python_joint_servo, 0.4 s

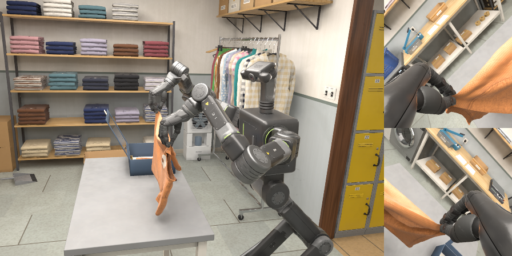R joints 113 46 -69 103 82 -91 43, 487 -177 398, 8 2 -100, 97 24 8, 0, tips 16 40 125, 22 51 126, 7 50 125, -12 47 122, -27 49 109. L joints 94 44 -52 109 70 -99 43, 488 181 349, 9 -1 -100, -97 22 -9, 0, tips 15 -39 125, 22 -52 126, 8 -52 126, -12 -47 122, -27 -48 109. Torso joints 278. Base. Camera 683 1308 713, -23 -94 -26, -97 23 4
right.servo_j([1.967, 0.808, -1.202, 1.789, 1.438, -1.587, 0.746])
right.gripper.move(0.000)
right.move_thumb(0.016, 0.040, 0.125)
right.move_index(0.022, 0.051, 0.126)
right.move_middle(0.007, 0.050, 0.125)
right.move_ring(-0.012, 0.047, 0.122)
right.move_little(-0.027, 0.049, 0.109)
left.servo_j([1.637, 0.773, -0.904, 1.903, 1.227, -1.721, 0.756])
left.gripper.move(0.000)
left.move_thumb(0.015, -0.039, 0.125)
left.move_index(0.022, -0.052, 0.126)
left.move_middle(0.008, -0.052, 0.126)
left.move_ring(-0.012, -0.047, 0.122)
left.move_little(-0.027, -0.048, 0.109)
torso.move(0.278)
base.move(0.000, 0.000, 0.000)

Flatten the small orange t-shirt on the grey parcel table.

right.servo_j([2.023, 0.818, -1.160, 1.796, 1.497, -1.652, 0.741])
right.move_thumb(0.021, 0.084, 0.096)
right.move_index(0.019, 0.025, 0.112)
right.move_middle(0.005, 0.038, 0.117)
right.move_little(-0.027, 0.048, 0.109)
left.servo_j([1.691, 0.764, -0.868, 1.928, 1.295, -1.780, 0.772])
left.move_thumb(0.021, -0.086, 0.096)
left.move_index(0.018, -0.023, 0.111)
left.move_middle(0.005, -0.038, 0.118)
left.move_ring(-0.013, -0.047, 0.122)
